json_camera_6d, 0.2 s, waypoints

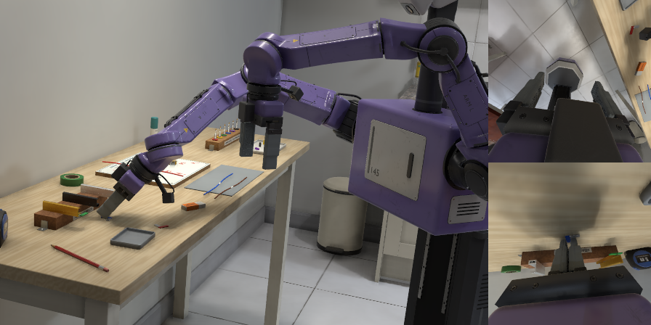R -323 112 1650, -68 70 22, -7 24 -97, 7. L 28 -12 1466, -8 97 24, -45 -25 86, 94. Camera 1353, 8 -97 -24
{"right": {"position": [-0.323, 0.112, 1.650], "rotation": [0.731, 0.672, 0.115, -0.066, 0.238, -0.969], "gripper": 0.007}, "left": {"position": [0.028, -0.012, 1.466], "rotation": [-0.891, 0.038, -0.452, -0.446, -0.253, 0.858], "gripper": 0.094}}

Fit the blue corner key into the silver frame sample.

{"right": {"position": [-0.305, 0.108, 1.655], "rotation": [0.711, 0.703, -0.015, -0.234, 0.217, -0.948], "gripper": 0.006}, "left": {"position": [0.028, -0.011, 1.466], "rotation": [-0.891, 0.038, -0.451, -0.446, -0.254, 0.859], "gripper": 0.094}}
